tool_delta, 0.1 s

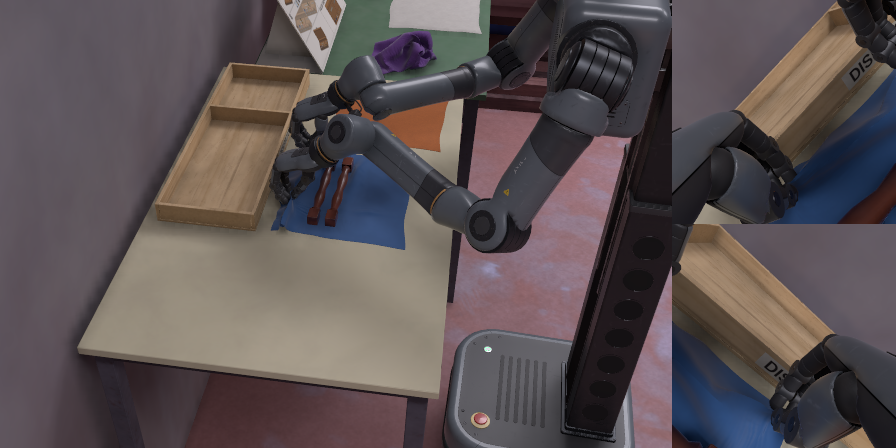R -65 1079 1552, -10 99 7, -98 -11 15, 0, tips 17 43 121, 24 56 124, 6 54 123, -13 52 121. L -92 1080 1375, -13 99 -1, 93 12 -35, 0, tips 17 -43 122, 24 -57 124, 6 -54 123, -13 -52 121. Base. Camera 1120, 0 65 76, 100 0 0

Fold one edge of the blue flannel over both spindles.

R500483487499500502500t501508497i499493497m500498499r500500500 L501516487500499499500t501491496i499508497m500501500r500499500
